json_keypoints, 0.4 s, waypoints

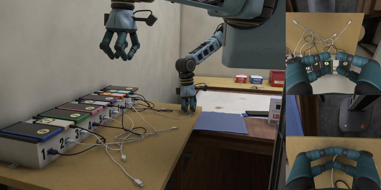R 268 -290 847, -13 -1 -99, -5 100 0, 0, tips 19 -3 109, 19 6 111, -19 5 109, -19 -5 109. L 372 195 1128, 7 0 -100, -1 100 0, 12, tips 19 15 109, 19 -14 109, -19 -14 109, -19 14 109. Base. Camera 79 779 1199, 36 -90 -24, -93 -37 -1
{"right": {"points": [284.0, -288.8, 966.4, 268.4, -299.6, 847.5, 267.5, -279.7, 847.4], "thumb": [18.6, -3.1, 109.3], "index": [18.6, 5.7, 111.1], "middle": [-18.6, 4.9, 109.0], "ring": [-18.6, -5.0, 109.0]}, "left": {"points": [363.7, 195.3, 1247.3, 372.1, 211.3, 1127.6, 372.3, 179.1, 1127.6], "thumb": [18.6, 14.5, 109.0], "index": [18.6, -14.0, 109.2], "middle": [-18.6, -14.0, 108.8], "ring": [-18.6, 14.3, 108.9]}, "base": [0.0, 0.0, 0.000]}

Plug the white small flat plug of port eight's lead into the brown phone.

{"right": {"points": [267.6, -288.3, 964.9, 250.8, -299.0, 846.1, 250.5, -278.8, 846.0], "thumb": [18.6, -9.2, 107.8], "index": [18.6, 7.7, 106.5], "middle": [-18.6, 8.4, 106.5], "ring": [-18.6, -8.5, 106.5]}, "left": {"points": [364.1, 195.3, 1247.1, 372.4, 211.4, 1127.4, 372.7, 178.8, 1127.4], "thumb": [18.6, 14.6, 109.4], "index": [18.6, -14.2, 109.4], "middle": [-18.6, -14.2, 109.2], "ring": [-18.6, 14.5, 109.3]}, "base": [0.1, 0.0, 0.000]}
